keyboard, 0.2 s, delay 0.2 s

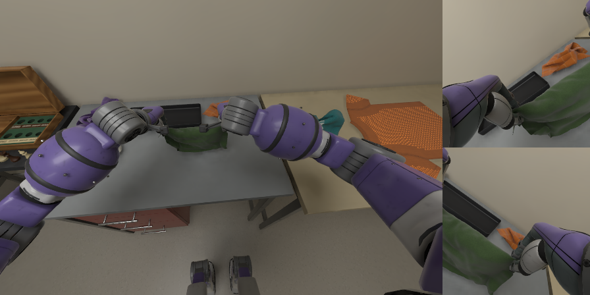R 9 399 375, -2 98 17, -11 -18 98, 0, tips 14 38 125, 22 49 125, 6 48 126, -10 43 56. L -204 400 358, 0 99 17, 5 17 -98, 0, tips 15 -38 125, 21 -51 126, 3 -47 125, -10 -43 56. Base. Head -5 55. Camera 1341, 0 82 57, 100 0 0

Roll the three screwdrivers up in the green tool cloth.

B 2 4 0.0
